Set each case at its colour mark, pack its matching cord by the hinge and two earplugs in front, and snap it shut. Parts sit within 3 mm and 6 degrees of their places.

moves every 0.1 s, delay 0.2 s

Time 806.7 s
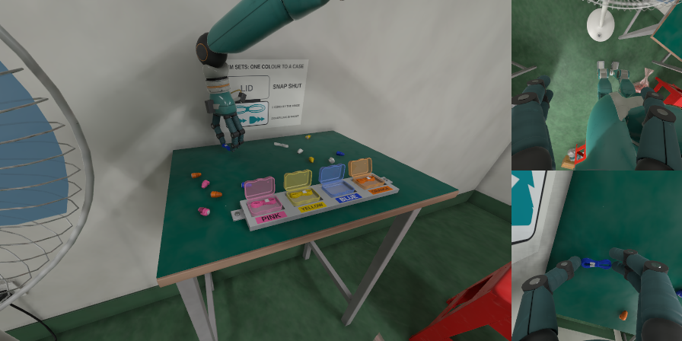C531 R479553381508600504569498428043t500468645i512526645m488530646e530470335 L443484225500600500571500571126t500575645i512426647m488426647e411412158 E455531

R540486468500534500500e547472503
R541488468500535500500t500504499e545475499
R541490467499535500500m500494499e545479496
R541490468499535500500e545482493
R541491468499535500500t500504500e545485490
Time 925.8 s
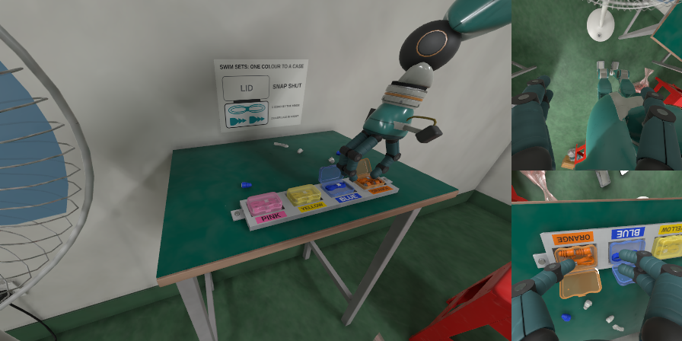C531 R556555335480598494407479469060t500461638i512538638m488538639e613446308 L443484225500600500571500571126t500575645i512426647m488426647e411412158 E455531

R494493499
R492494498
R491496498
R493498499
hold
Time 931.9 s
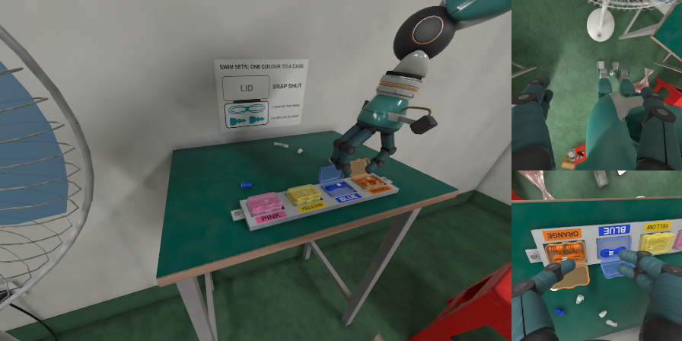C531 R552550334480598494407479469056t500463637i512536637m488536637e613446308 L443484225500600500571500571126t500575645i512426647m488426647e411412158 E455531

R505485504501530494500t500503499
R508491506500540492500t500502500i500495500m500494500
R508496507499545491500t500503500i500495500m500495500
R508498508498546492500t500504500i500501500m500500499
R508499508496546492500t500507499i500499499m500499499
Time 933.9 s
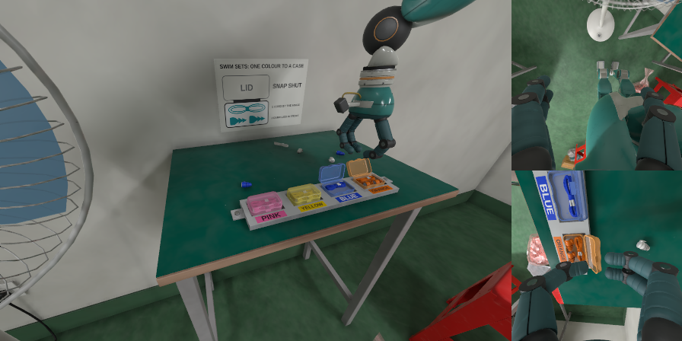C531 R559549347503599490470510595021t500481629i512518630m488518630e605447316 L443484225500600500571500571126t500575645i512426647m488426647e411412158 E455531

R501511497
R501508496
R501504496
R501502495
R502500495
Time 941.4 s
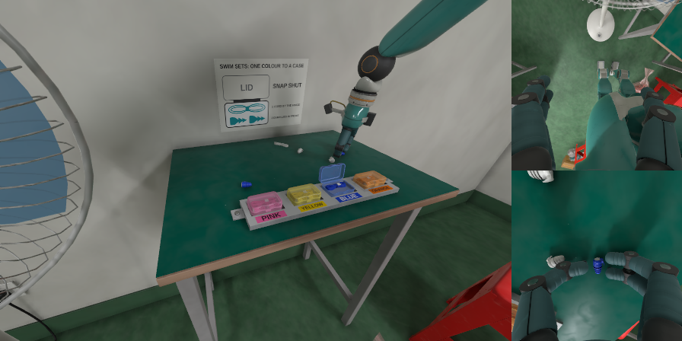C531 R561561376490599509555498583022t500480630i512519631m488519630e596452325 L443484225500600500571500571126t500575645i512426647m488426647e411412158 E455531

Rt500503500i500495500m500496500
R500500501t500504500m500495500
Rt500504500i500494500m500495500
Rt500504500i500494500m500495500
Rt500503500i500494500m500495500
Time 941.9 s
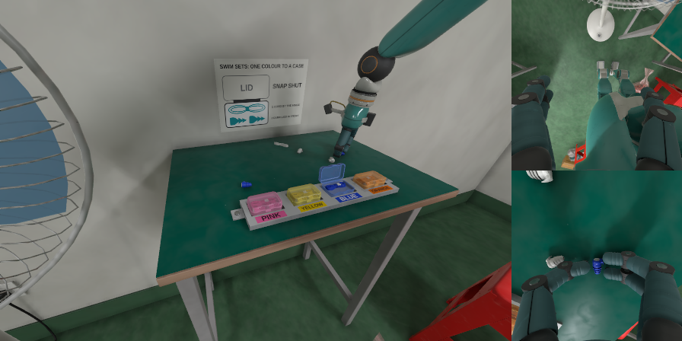C531 R561561376490599510555498583015t500483630i512515631m488516630e596452325 L443484225500600500571500571126t500575645i512426647m488426647e411412158 E455531

Rt500503499i500494499m500495500
Rt500504499i500494499m500495500
Rt500504500i500495500m500495500
Rt500500499i500500499m500499498
R500500500t500500498i500501499m500498497
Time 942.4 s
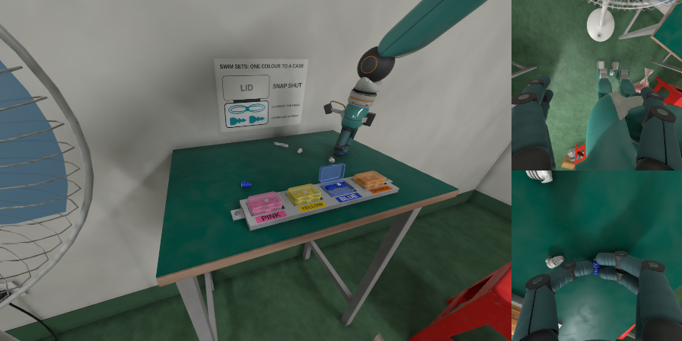C531 R561561376490599509555498583004t500487630i512507630m488510631e596452325 L443484225500600500571500571126t500575645i512426647m488426647e411412158 E455531

R500499500t500503498i500499499m500496497
R500496500t500503499m500496499
R500493500
R500492500
R500495500
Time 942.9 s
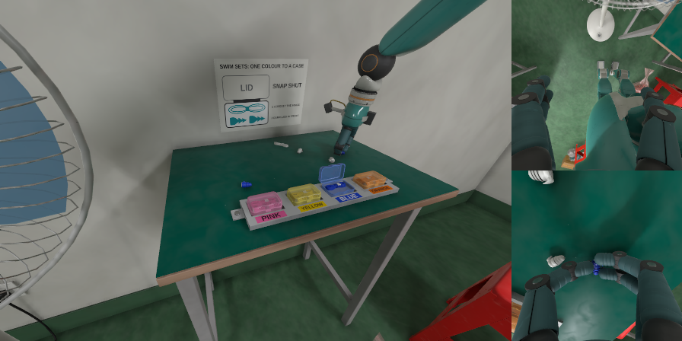C531 R561560376490599510555498583003t500487629i512505630m488510631e596452324 L443484225500600500571500571126t500575645i512426647m488426647e411412158 E455531

hold
hold
R500495500
R500489499500499500500
R498484493500496499500
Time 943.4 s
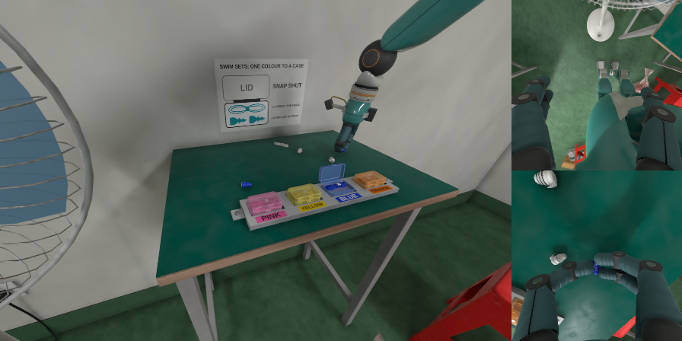C531 R561558376490599509555498583003t500487629i512505630m488510631e597451324 L443484225500600500571500571126t500575645i512426647m488426647e411412158 E455531

R495482485500491499500
R491480472500483499500
R487480460499476498500
R485483452499471497500
R484487449499469497500
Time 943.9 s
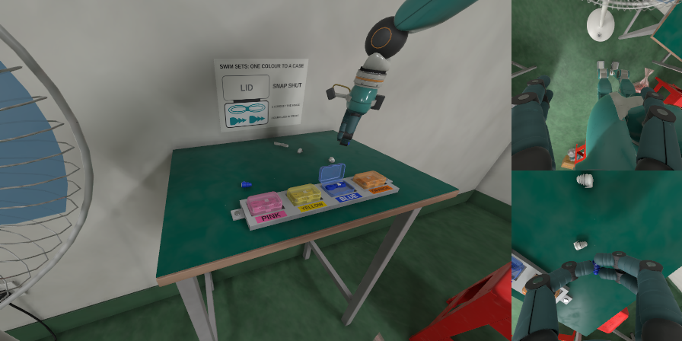C531 R559549367490599508539497592003t500488629i512505630m488510631e603448318 L443484225500600500571500571126t500575645i512426647m488426647e411412158 E455531

R483490448500469497500
R483492448500469497500
R484496447500469497500
R485503450500471498500
R489514466500480499500
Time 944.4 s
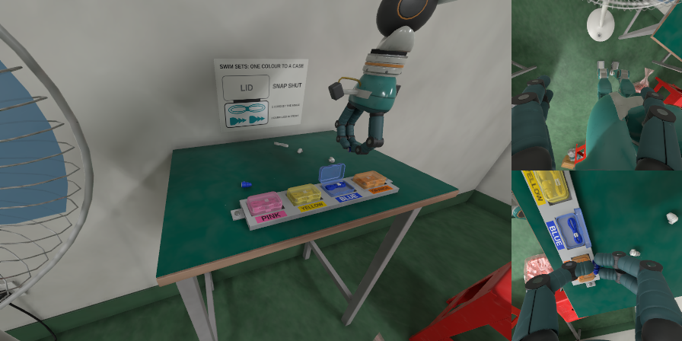C531 R550543339493600504482495598003t500488629i512505630m488510631e611445310 L443484225500600500571500571126t500575645i512426647m488426647e411412158 E455531

R494522483500489500500
R498516494499496500500
R500506498
hold
hold
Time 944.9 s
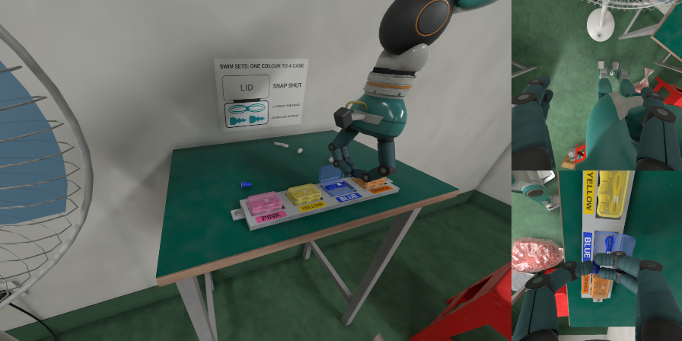C531 R546549327494600502457495590003t500488629i512505630m488510631e608446313 L443484225500600500571500571126t500575645i512426647m488426647e411412158 E455531

R501506500501500500500
R501512499502500501500t500501500i500500501
R500514500
R499512501
R499510503m500497499
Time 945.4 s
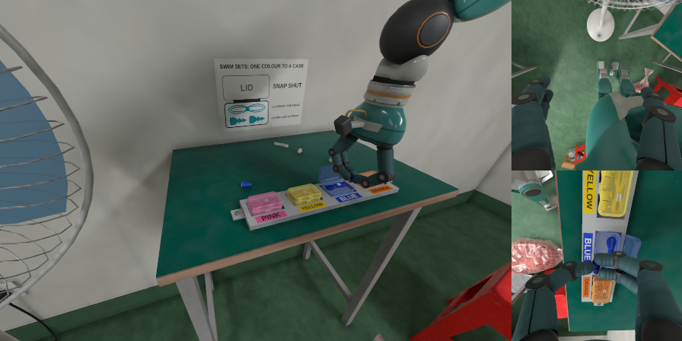C531 R546553326493600504457494590003t500487630i512505630m488510631e607447314 L443484225500600500571500571126t500575645i512426647m488426647e411412158 E455531

R499508504m500498499
R499507504
R499506503
R499505501
R500504501
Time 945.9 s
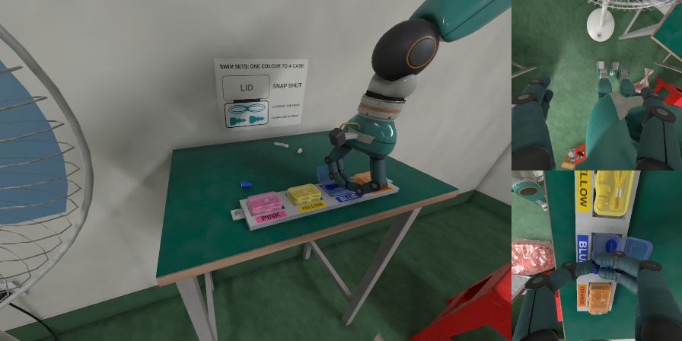C531 R546557328493600504457493590003t500487630i512505631m488509631e604448318 L443484225500600500571500571126t500575645i512426647m488426647e411412158 E455531

hold
hold
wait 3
R500500499
hold
R500500500
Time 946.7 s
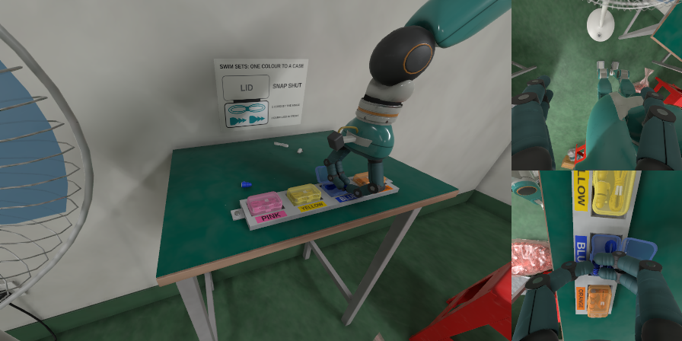C531 R546559328493600504457493590003t500487630i512505631m488510631e603449319 L443484225500600500571500571126t500575645i512426647m488426647e411412158 E455531

hold
hold
hold
R500500501
hold
hold
hold
R499500500
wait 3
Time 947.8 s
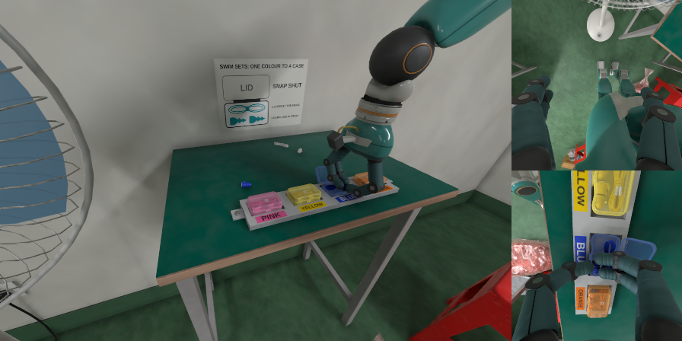C531 R546559329493600504457493590003t500487630i512505631m488510631e603449319 L443484225500600500571500571126t500575645i512426647m488426647e411412158 E455531

Rt500501500m500499500
Rt500500499m500499500
Rt500498500i500502500m500502500
Rt500497500i500503500m500503500
Rt500497500i500506500m500504500
Rt500499500i500507500
Ri500505500
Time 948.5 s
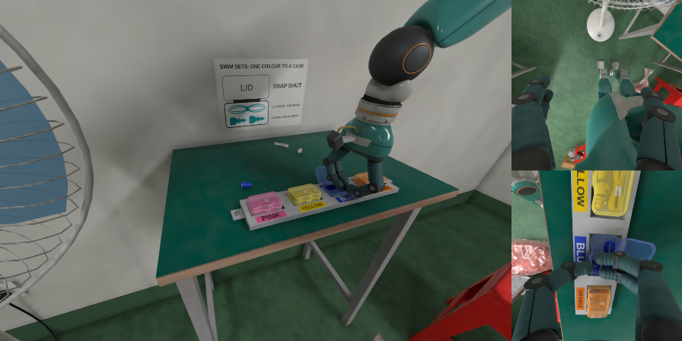C531 R545559329493600504457493590006t500486630i512506631m488511632e603449319 L443484225500600500571500571126t500575645i512426647m488426647e411412158 E455531

Rt500501500m500501499
hold
hold
R500499500
R500498500m500499500
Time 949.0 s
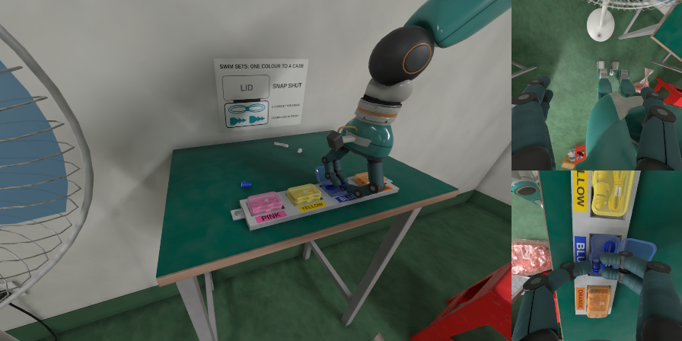C531 R545559329493600504457493590011t500485630i512513631m488514631e603449319 L443484225500600500571500571126t500575645i512426647m488426647e411412158 E455531

R500497500
R500496500
R500493499t500501500
R500488499
R500479500
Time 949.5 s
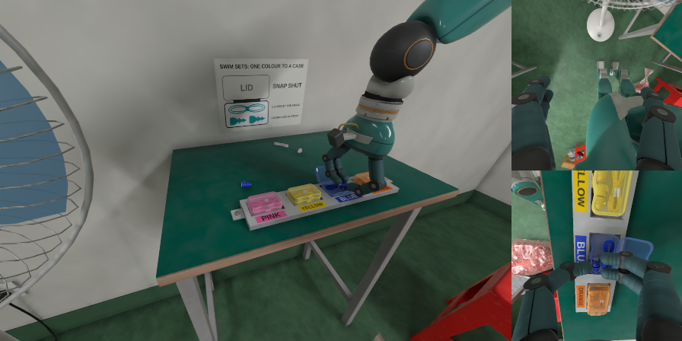C531 R546557329493600504457493590011t500485630i512513631m488513631e604449318 L443484225500600500571500571126t500575645i512426647m488426647e411412158 E455531

R500469500
R488468502500502500500
R469475505499507501500
R452488507498510502500
R444500508498512502500e454506536
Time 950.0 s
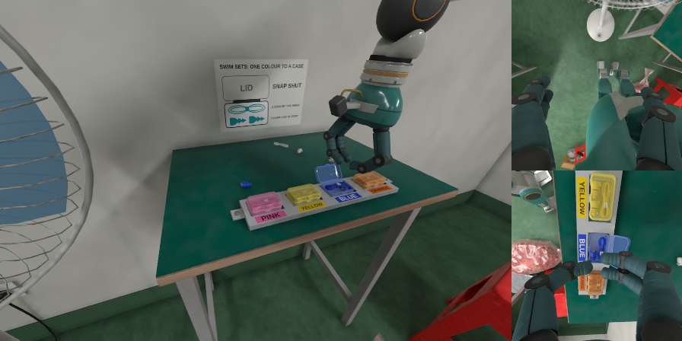C531 R544545329493600504458493591010t500486630i512513631m488513631e608445313 L443484225500600500571500571126t500575645i512426647m488426647e410412159 E455531

R442508508498513502500e446505536 Le500500500
R441511508498513503500
R444517506498512503500
R444515508499512504500
R452519506499511503500
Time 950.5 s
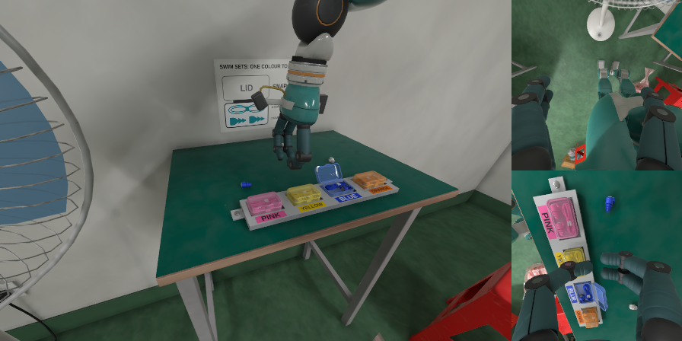C531 R512546333490599502481496598010t500486630i512513631m488513631e584449330 L443484225500600500571500571126t500575645i512426647m488426647e410412159 E455531

R466521504499508502500
R481517502500504502500
R493508501
hold
R500500500
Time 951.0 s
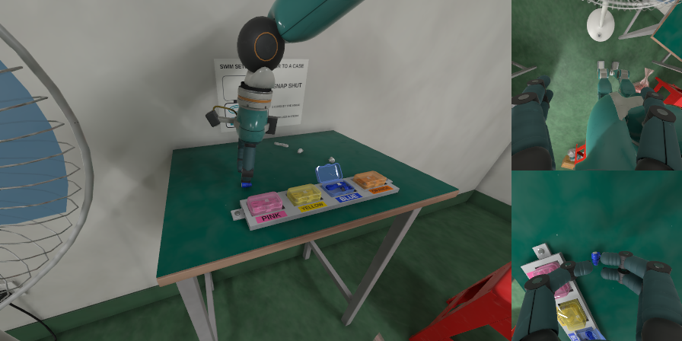C531 R493555335486599502496497600010t500486630i512513631m488513631e564456337 L443484225500600500571500571126t500575645i512426647m488426647e411412158 E455531

hold
R500505499t500494500i500506500m500506500e496499500
R500513498
R499516498500499500500
R500514499i500502500m500502500
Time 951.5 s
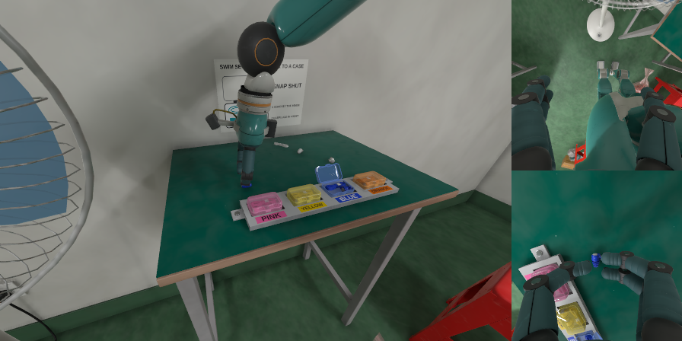C531 R493557335486599502495497600015t500483630i512515631m488515631e563457337 L443484225500600500571500571126t500575645i512426647m488426647e411412158 E455531

R500507500
hold
hold
R500500500
hold
Rt500506500i500495500m500495500
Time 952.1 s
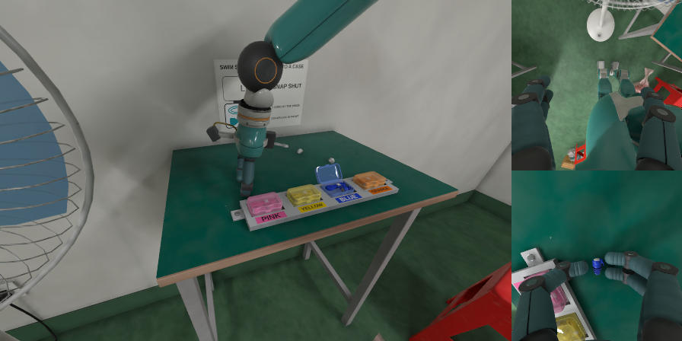C531 R493562335486599502495497600021t500480630i512519631m488518631e561460338 L443484225500600500571500571126t500575645i512426647m488426647e411412158 E455531

R500500500500501500500
Rt500505500i500495500m500495500
Rt500503500i500495500m500495500
Rt500503500i500495500m500495500
Rt500503500i500495500m500495500
Rt500504500i500495500m500495500
